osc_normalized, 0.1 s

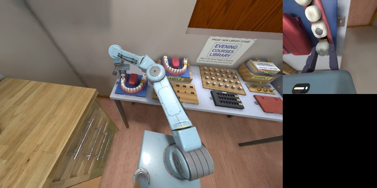R 561 482 991, 1 0 -100, -19 98 0, 31. Base. Head 12 54. Camera 11 199 1529, 57 12 -81, 20 -98 0

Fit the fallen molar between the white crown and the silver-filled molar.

[0.001, -0.001, -0.031, -0.006, -0.001, -0.001, 0.30, 0.000, 0.000, 0.000, 0.000, 0.000]
